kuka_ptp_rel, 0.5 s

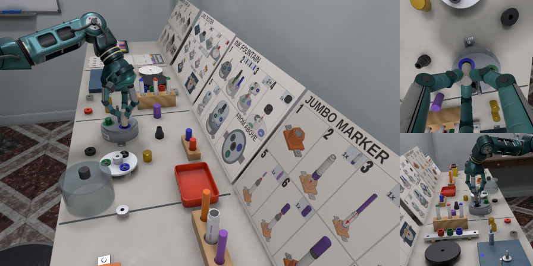R joints -19 17 86 -37 -85 -116, 502 72 934, 0 0 -100, -67 75 0, 13, tips 0 -15 151, 13 7 152, -13 8 152. Torso joints 825. Camera 447 -706 1361, 31 78 -55, 94 -34 4

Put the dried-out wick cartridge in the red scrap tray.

PTP_REL {A1 9.77, A2 2.85, A3 0.69, A4 3.49, A5 2.46, A6 -9.79}
GRIP(0.0)
